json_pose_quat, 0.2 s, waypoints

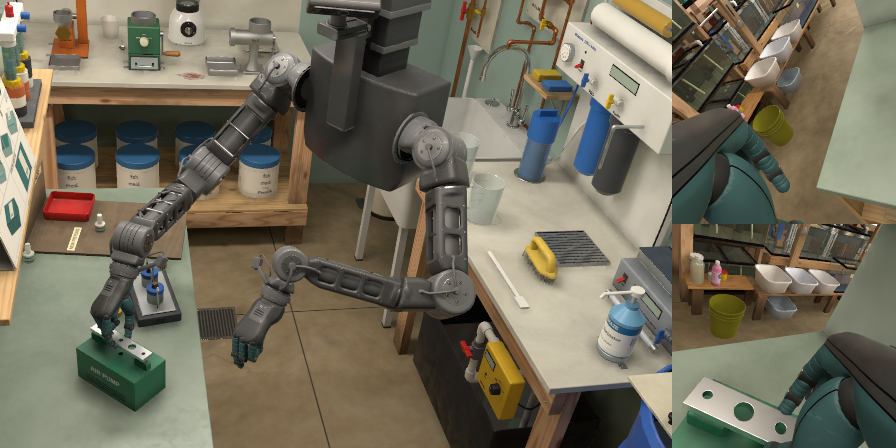R 689 -61 135, -4 24 -97, 99 16 0, 13, tips 15 28 124, 15 67 125, 6 45 63, -10 43 56. L 553 202 188, 1 1 -100, -98 -18 -1, 16, tips 15 -25 124, 15 -69 126, 7 -43 74, -10 -40 66. Base. Camera 1422 1078 1342, -66 -52 -54, -68 73 12
{"right": {"position": [0.689, -0.061, 0.135], "rotation": [0.095, -0.643, -0.756, -0.079], "gripper": 0.013, "thumb": [0.015, 0.028, 0.124], "index": [0.015, 0.067, 0.125], "middle": [0.006, 0.045, 0.063], "ring": [-0.010, 0.043, 0.056]}, "left": {"position": [0.553, 0.202, 0.188], "rotation": [0.004, -0.767, 0.641, 0.000], "gripper": 0.016, "thumb": [0.015, -0.025, 0.124], "index": [0.015, -0.069, 0.126], "middle": [0.007, -0.043, 0.074], "ring": [-0.010, -0.040, 0.066]}, "base": [0.000, 0.000, 0.000]}

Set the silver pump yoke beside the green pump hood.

{"right": {"position": [0.689, -0.063, 0.135], "gripper": 0.000, "thumb": [0.016, 0.045, 0.119], "index": [0.018, 0.048, 0.119], "middle": [0.006, 0.044, 0.063]}, "left": {"gripper": 0.015, "middle": [0.006, -0.043, 0.074]}}
